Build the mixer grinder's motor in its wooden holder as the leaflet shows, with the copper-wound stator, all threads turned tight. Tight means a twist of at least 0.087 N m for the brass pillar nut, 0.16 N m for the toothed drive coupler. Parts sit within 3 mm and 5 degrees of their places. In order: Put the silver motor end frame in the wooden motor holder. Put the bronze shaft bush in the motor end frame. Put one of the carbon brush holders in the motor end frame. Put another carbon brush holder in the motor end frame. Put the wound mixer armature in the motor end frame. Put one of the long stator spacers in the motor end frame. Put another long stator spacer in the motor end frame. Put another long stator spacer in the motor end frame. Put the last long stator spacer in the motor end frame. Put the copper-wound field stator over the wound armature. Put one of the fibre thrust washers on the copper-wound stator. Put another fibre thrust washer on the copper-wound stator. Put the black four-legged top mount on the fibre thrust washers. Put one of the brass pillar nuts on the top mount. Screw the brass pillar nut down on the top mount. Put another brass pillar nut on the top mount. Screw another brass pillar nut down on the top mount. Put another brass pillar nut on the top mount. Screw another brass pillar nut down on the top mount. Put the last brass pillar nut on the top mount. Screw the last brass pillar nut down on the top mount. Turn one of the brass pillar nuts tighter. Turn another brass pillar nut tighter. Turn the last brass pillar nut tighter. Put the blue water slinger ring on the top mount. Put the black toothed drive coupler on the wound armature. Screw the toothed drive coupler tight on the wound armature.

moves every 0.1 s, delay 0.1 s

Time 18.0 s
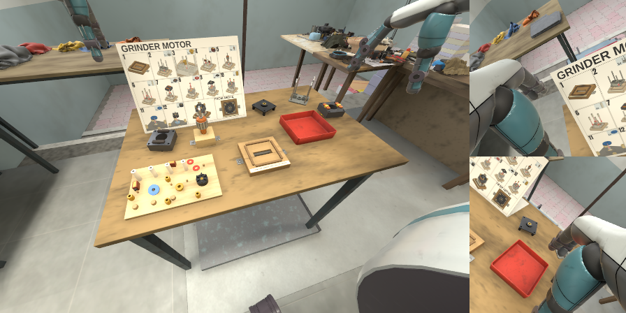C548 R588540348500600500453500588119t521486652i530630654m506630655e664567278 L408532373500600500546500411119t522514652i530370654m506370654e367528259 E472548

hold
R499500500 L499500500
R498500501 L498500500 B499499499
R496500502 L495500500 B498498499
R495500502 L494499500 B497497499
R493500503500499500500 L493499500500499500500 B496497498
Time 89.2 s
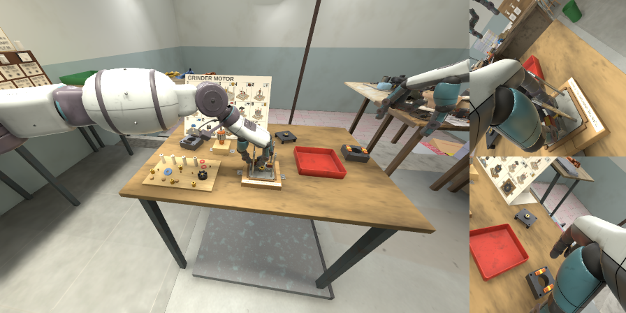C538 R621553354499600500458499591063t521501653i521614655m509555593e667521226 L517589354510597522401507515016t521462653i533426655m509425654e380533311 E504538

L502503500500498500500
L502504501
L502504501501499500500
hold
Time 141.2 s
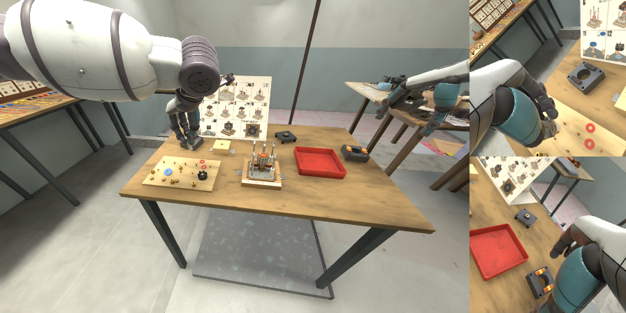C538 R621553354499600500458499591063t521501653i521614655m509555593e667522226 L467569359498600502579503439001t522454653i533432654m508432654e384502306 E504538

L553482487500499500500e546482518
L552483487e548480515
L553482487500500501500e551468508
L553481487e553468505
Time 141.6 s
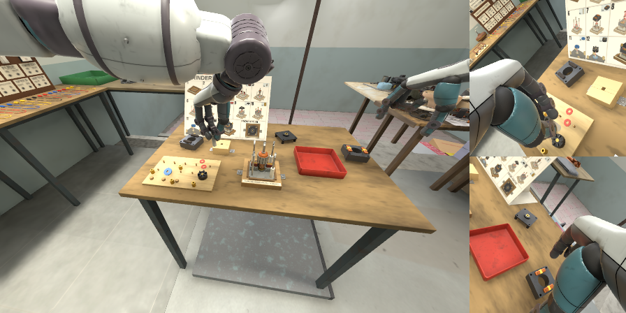C538 R621553354499600500458499591063t521501653i521614655m509555593e667521226 L489561353497600502580504440001t522453653i533432654m508432654e405491312 E504538

L552481486e550478505
L549485487500500500500e547487506
L539497491501500500500
L527510493
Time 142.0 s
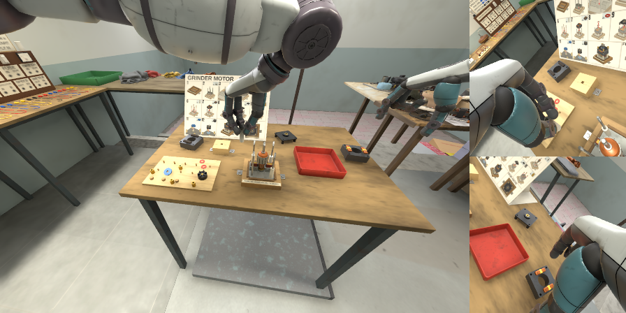C538 R621553354499600500458499591063t521501653i521614655m509555593e667521226 L510554348496600503580505440001t522453653i533432654m508432654e424485314 E504538

L513519496
L504518499
L500511500
L500504500
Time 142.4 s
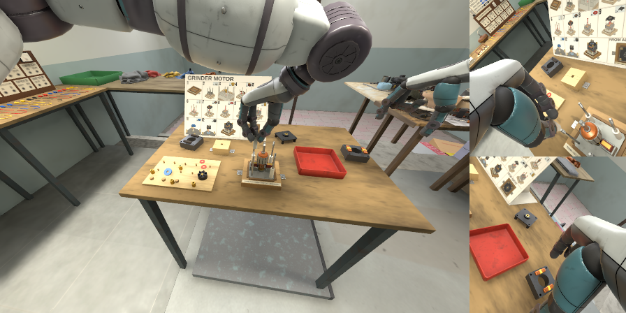C538 R621553354499600500458499591063t521501653i521614655m509555593e667522226 L516561346496600503580505440001t522453653i533432654m508432654e429488317 E504538

hold
hold
L500502501499500502500e506495498
L500505501499500504500e511489496
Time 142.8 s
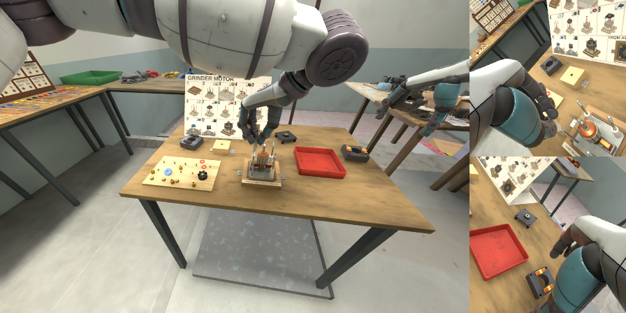C538 R621553354499600500458499591063t521501653i521614655m509555593e667522226 L516562346496600503580505440001t522453653i533432654m508432654e429488316 E504538

L501507501e510490496
L501506500e506491496
L500504500e503494497
hold
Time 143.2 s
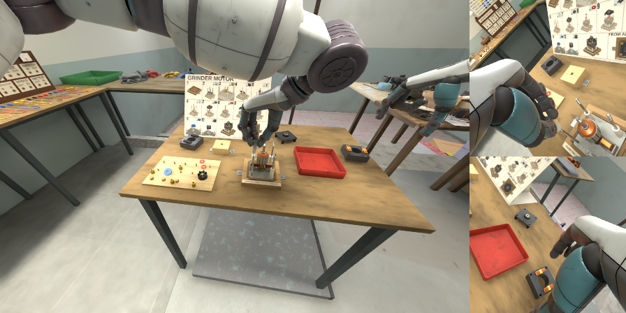C538 R621553354499600500458499591063t521501653i521614655m509555593e667522226 L516564347492600502580507440001t522453653i533432654m508432654e432484315 E504538

hold
hold
L500505500
L500511500
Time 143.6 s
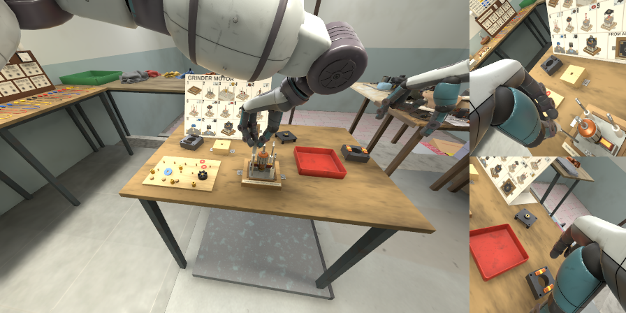C538 R621553354499600500458499591063t521501653i521614655m509555593e667522226 L516565347492600502580507440001t522453653i533432654m508432654e432484315 E504538

L500521500
L500527500
L500531500
L500532500e505513507
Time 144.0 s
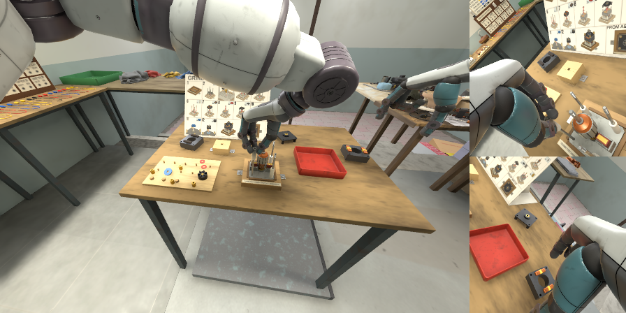C538 R621553354499600500458499591063t521501653i521614655m509555593e667522226 L516574347492600502580507440001t522453653i533432654m508432654e434490318 E504538

L500531500
L500528500t499495499
L500521500
L500514500t499496499i500501500m500503499
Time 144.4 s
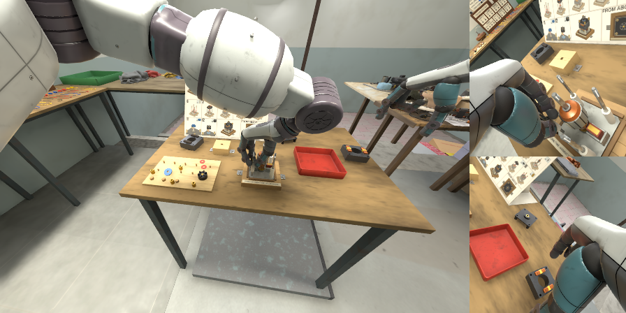C538 R621553354499600500458499591063t521501653i521614655m509555593e667522226 L516586347492600502580507440001t521454653i533432654m508432654e436496321 E504538

L500506500t500499500m500501500
Lt501500500i500499500m500499500
Lt500501500
L500500500i500499500
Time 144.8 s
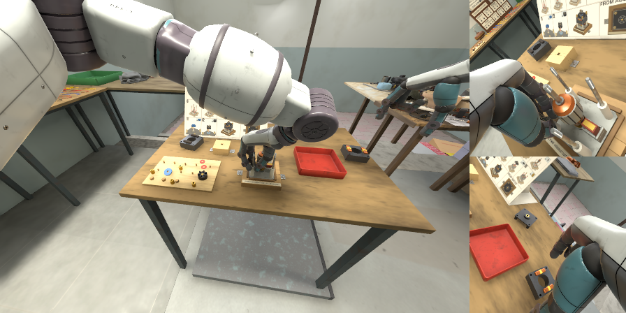C538 R621553354499600500458499591063t521501653i521614655m509555593e667522226 L516589347492600502580507440003t522454653i534432654m508431655e436497321 E504538

Lt500501500i500499500m500499500
Lt500503500i500496500m500497500
Lt500504500i500495500m500495500
Lm500495500
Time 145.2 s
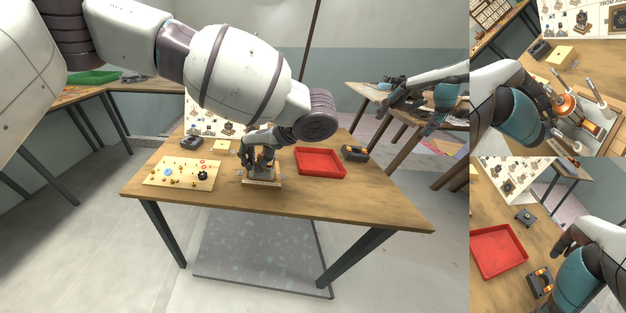C538 R621553354499600500458499591063t521501653i521614655m509555593e667522226 L516589347492600502580507440007t521456653i534429654m508429655e436497321 E504538

Lt500501500i500497500m500496500
Lt500501500
hold
Li500499500
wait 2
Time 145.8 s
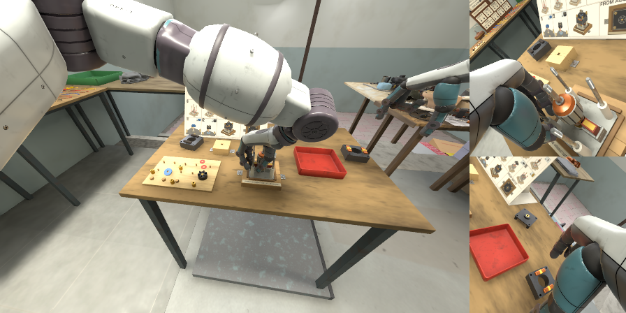C538 R621553354499600500458499591063t521501653i521614655m509555593e667522226 L516589347492600502580507440014t521459653i534425654m508424655e436497321 E504538

Ri501501500m500500501
Rt500497500i503505500m499501514
Rt500491500i507510500m498513538
Rt500487499i510512499m499548556
Rt500489499i508507500m501571546 Lm501500500
Ri506506499m502554523
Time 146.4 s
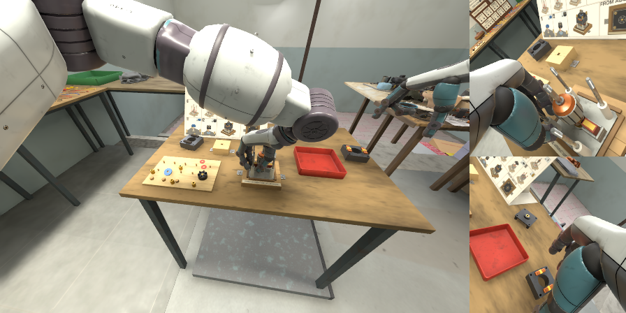C538 R621553354499600500458499591092t521490653i530625654m506580643e667522226 L516589347492600502580507440014t521459653i534425654m508424655e436497321 E504538

Rm502531503
Rm501513500
hold
hold
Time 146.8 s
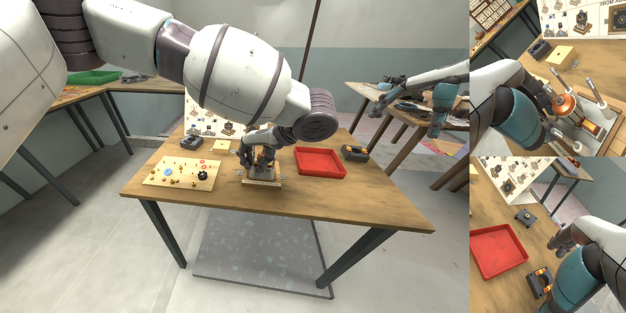C538 R621553354499600500458499591119t521487652i534630654m509627654e667522226 L516589347492600502580507440014t521459653i534425654m509424655e436497321 E504538

hold
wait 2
R501504505500505500500t500505501i500496501 L500493500
R501510510500512500500t500509501i500493501m500496499 L500484500
R501515514500521500500t500509501i500490501m500493500 L500470500e496483492
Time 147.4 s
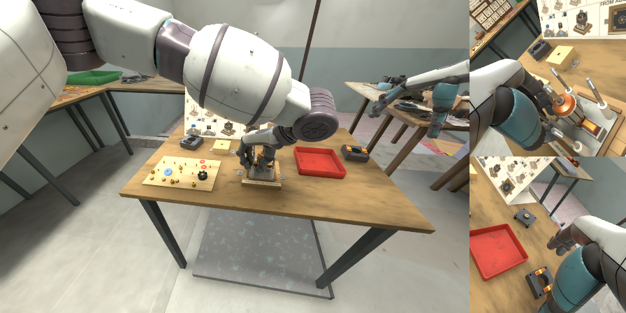C538 R622554355499600500463499593119t521489652i534628654m509630655e666521227 L516587347492600502580507440014t521459653i534425654m509424655e435495321 E504538

R502517517500528500500t500507500i500495500m500490500 L499459500e495478489
R503518517500533500500t500505500i500496500m500495500 L498452500e492475487
R502517517501535499500t500503500i500497500m500495500 L494452501499501500500e488476486
R502516516501536499500t500503500i500499500m500499500 L483463505499503500500e476482487
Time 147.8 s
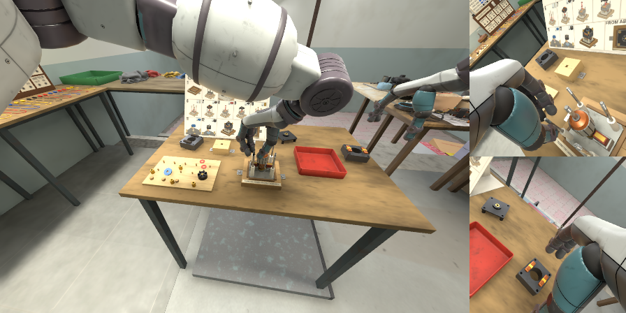C538 R623562362498600499504501600101t521499653i533619655m509620654e665518231 L515569347492600502580507440014t521459653i534425654m509424655e431485315 E504538

R501515515500537499500t500506501i500497500m500497500 L469476508499505500500e463490488
R501514515500537499500t500499500i500499500 L456487511499506499500e450498488
R500514515500536499500t500498500m500498500 L449492513499507499500e443501485
R501514514500536498500 L447495513499508499500e440504482
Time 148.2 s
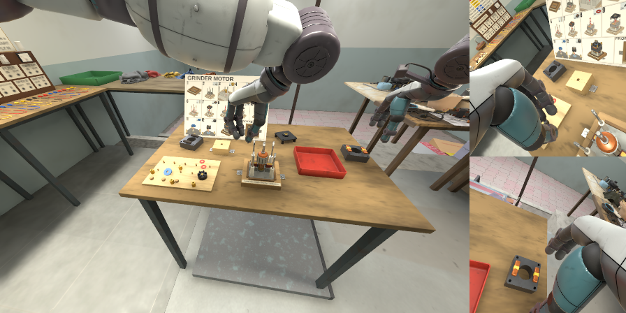C538 R624568368497600500554501584095t521501653i533617655m509618654e660512243 L501560350493600501575506434014t521459653i534425654m509424655e412483310 E504538

R502514514500537498500 L448495513500509499500e440508480
R503515514500537499500 L448495513500510498500e440511477
R502515515499536499500 L448495513499510498500e441515475
R502517514499536499500 L447494513499510499500e440528477
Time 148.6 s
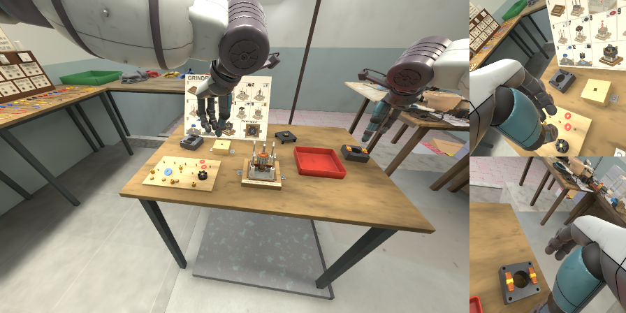C538 R625575374497600501589502545098t521499653i533617655m509617655e650507260 L479558356496600501565504424014t521459653i534425654m509424655e387487300 E504538

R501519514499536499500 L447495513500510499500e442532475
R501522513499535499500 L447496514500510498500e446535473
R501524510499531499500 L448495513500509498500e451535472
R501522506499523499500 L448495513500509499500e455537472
